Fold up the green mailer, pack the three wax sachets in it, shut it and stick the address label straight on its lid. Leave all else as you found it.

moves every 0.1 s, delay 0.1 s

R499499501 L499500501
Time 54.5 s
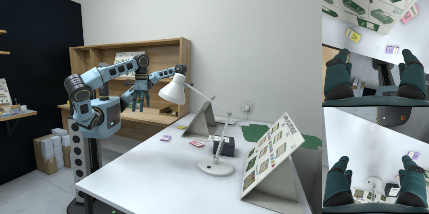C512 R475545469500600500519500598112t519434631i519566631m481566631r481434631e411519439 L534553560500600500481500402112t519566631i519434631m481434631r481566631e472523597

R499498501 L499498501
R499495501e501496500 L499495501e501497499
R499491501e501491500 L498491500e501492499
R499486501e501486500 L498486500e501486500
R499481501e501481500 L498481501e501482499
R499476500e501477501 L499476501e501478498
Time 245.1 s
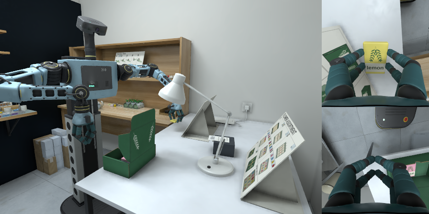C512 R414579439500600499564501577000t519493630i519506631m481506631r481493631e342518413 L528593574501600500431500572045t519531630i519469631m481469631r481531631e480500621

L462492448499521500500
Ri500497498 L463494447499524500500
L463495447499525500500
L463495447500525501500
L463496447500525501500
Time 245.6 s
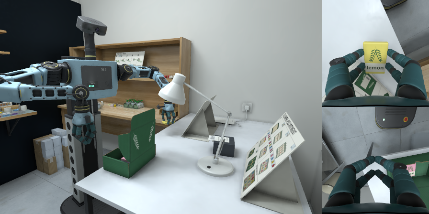C512 R414579439500600499564501577000t519493630i519506630m481506631r481492630e342518413 L512590552501600500457500590045t519531630i519469631m481469631r481531631e483505618

L464496447500524500500
L464496448500524500500e519534470
L464495447499525500500e518536464
L464495448499525500500e517535459
L463496447499525500500e515536454
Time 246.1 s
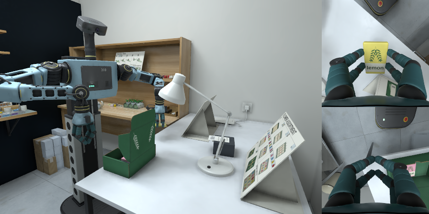C512 R413579439500600499564501577000t519493630i519506630m481506631r481492630e342518413 L496588530500600500492500600045t519531630i519469631m481469631r481531631e490520607

L463496448500525500500e514533449
L463496447500525500500
L464496448500525500500
L464496447499525500500
L465496447499523500500
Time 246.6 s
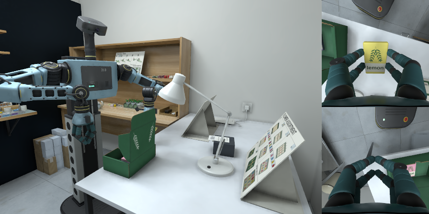C512 R413579439500600499564501577000t519493630i519506630m481506631r481492630e342519413 L482587510500600501525499597045t519531630i519469631m481469631r481531631e495534585

L467497446499517500500
Ri500496499 L469498445499510500500
L472499443499505500500
L475501442
L480503441
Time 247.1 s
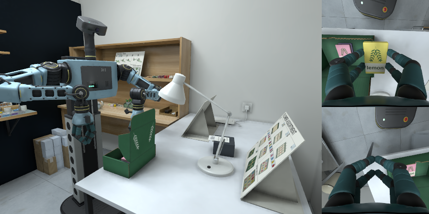C512 R413579439500600499564501577000t519493630i519506631m481506631r481492630e342519413 L469586487500600500546500589045t519531630i519469631m481469631r481531631e493540559

L485504440
L492506439
L498507442
L500505459
hold
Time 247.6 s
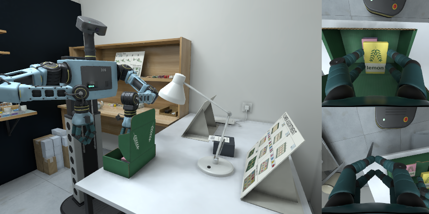C512 R413579439500600499564501577000t519493630i519506631m481506631r481492630e342519413 L462589459500600501547499588045t519531630i519469631m481469631r481531631e483540534

hold
hold
L501500501
Rr500504499
hold
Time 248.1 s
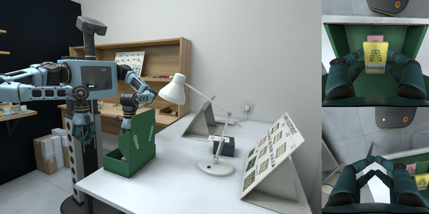C512 R413579439500600499564500577000t519493630i519506631m481506631r481492630e342519413 L462589456500600500547500588045t519531630i519469631m481469631r481531631e481539530

L500509502
L500524504
L500536504
L499537504
L499530502500500500500
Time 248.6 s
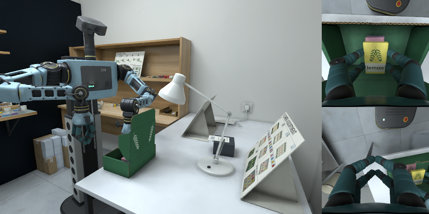C512 R413579439500600499564500577000t519493630i519506631m481506631r481493631e342518413 L462598456500600500547500588045t519531630i519469631m481469631r481531631e480541531

L499522502
L500514501t500495499i500509498m500509498r500490498
L500508502t500501500i500499500m500499500r500501500
Lt500502500i500498500m500498500r500502500
Lt500504500i500496500m500496500r500504500
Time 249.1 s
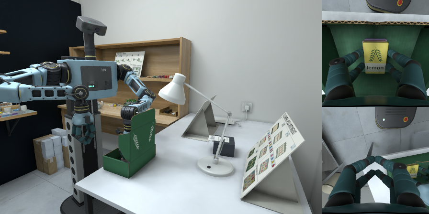C512 R413579439500600499564500577000t519493630i519506631m481506631r481493631e342518413 L462606456500600500547500588049t519533630i519468631m481468631r481532631e477544531

L500499501t500507500i500493500m500493500r500507500
Lt500507500i500493500m500493500r500507500
Lt500504500i500495500m500495500r500505500
Ri500497498 Lt500501501i500498500m500498500r500502500
hold
hold
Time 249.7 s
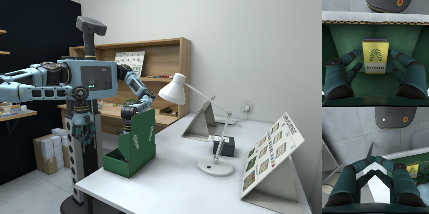C512 R413579439500600499564500577000t519493630i519506631m481506631r481493631e342518413 L462606456500600500547500588063t519540631i519460631m481460631r481540631e477544531

L495486504e505494500
L490474506t500494500i500506500m500506500r500494500
L490473507t500488500i500512500m500512500r500488500
L493479506t500488500i500512500m500512500r500488500
L497486505t500489500i500512500m500512500r500488500
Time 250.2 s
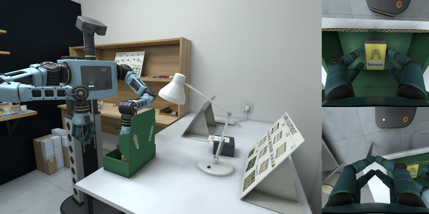C512 R413579439500600499564500577000t519493630i519506630m481506631r481493631e342518413 L460599458500600500547500588049t519532631i519467631m481467631r481533631e479542532

L498488504t500497500i500504500m500504500r500496500
L499489504t500493498i500511498m500511498r500489498
R501498502i500497499r500503499 L498489505t500498500i500502500m500502500r500498500
R508493504t500497500i500502500m500502499r500498499 L498489505t500493498i500508498m500508498r500491498
R516487506t500488501i500512501m500511500r500490500 L498489505t500501501i500499501m500499501r500501501
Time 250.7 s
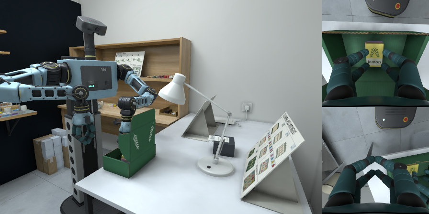C512 R414579439500600499564500577000t519493630i519506630m481506631r481492631e342518413 L459594459500600500547500588028t519523631i519478630m481478630r481522630e481541533

R522483507499496500500t500483501i500518501m500517501r500485501 L498490506500501499500t500501501
R524481507499492500500i500516501m500516501r500486501 L499491506500504498500
R524481508498485500500t500493500i500510500m500510500 L498491508500510496500
R524480508498481499500r500496500 L497492509500516494500
R524480508498478499500i500501500 L496493510500520492500
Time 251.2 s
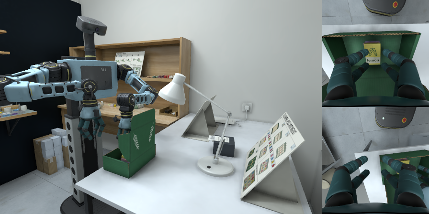C512 R423572441500600498555502583032t519476631i519523631m481523631r481477631e352520412 L458590461503600499553499585029t519523631i519478631m481477631r481522631e482540534

R524480508497477499500t500501500 L496495511500521491500
R525481508497476499500 L497496511500522491500
R524481508497476499500i500499500 L497497512500522491500
R525481508497476499500 L497498512500522491500
R524481508497477499500 L496499512500522491500
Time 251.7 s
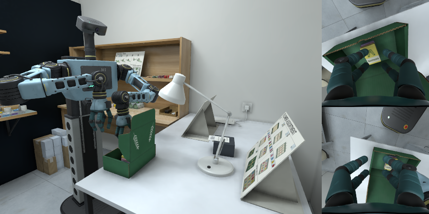C512 R433564444502600495524504597031t519477631i519524631m481524631r481477631e364519411 L457588465515599496576491565029t519523631i519478631m481477631r481523631e485538535

R524481508497477499500 L497499512500522491500
R524481508497477499500 L497500512500522491500
R524481508497476500500 L496501513500523491500
R525480507497476499500 L497501513500523490500
R525481506497476499500 L497501512499522490500
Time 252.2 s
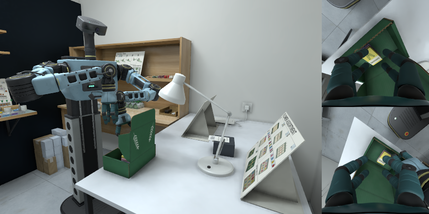C512 R444556446505600492490508599031t519477631i519523631m481524631r481477631e375516413 L456588470526596488591480537029t519523631i519478631m481477631r481523631e488535537

R525481505497477499500 L497501512499522491500
R525482504497477499500 L496501512500522491500
R526482503497477499500 L496501512500522491500
R526482502497476499500 L497502512500522491500
R526483501498476499500e517486507 L497502512500522491500
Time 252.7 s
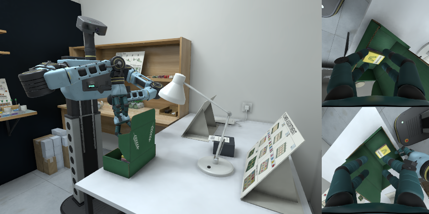C512 R454549447508599491460512591031t519477631i519523631m481524631r481477631e385512415 L456589474533592478594468510029t519523631i519478631m481477631r481523631e491533540

R526483500497476499500 L497502513500522491500
R526484500497477499500 L497502513500522491500e508488507
R526484499497477499500 L497501513500522491500
R527485498497477499500 L497503512500521491500
R527487498497476499500 L498512508500515494500
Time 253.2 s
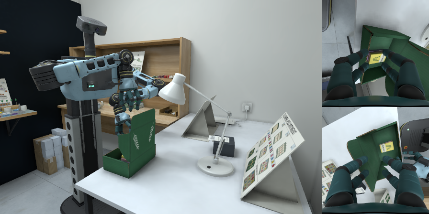C512 R465542447511599491431514571030t519477631i519523631m481524631r481477631e393506419 L455590479536587466587456480029t519523631i519478631m481477631r481523631e494529544

R528489497497477499500 L498524505
R527496494498482499500 L499532502500503499500
R525504492499488499500 L499533501
R517513494 L499523501
R508521497 L499512501
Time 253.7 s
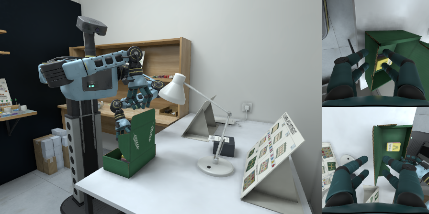C512 R477539444514599492413516548030t519477631i519523631m481524631r481477631e400504423 L455599481536585461581451469029t519523631i519478631m481477631r481523631e494531545

R501526500
R498527501
R498520500
R498511501500500499500
hold
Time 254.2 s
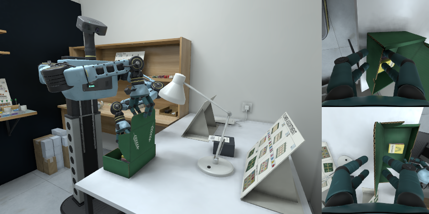C512 R479549443515599492413517546030t519477631i519523631m481524631r481477631e400508424 L454602481536585461581451468029t519523631i519478631m481477631r481523631e493532545

hold
hold
R499499500
hold
hold
L499499500
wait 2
R497499500 L498500499
R496499500t500504501i500494500m500496501r500505500 L497499499t500494500i500505500m500505500r500495500
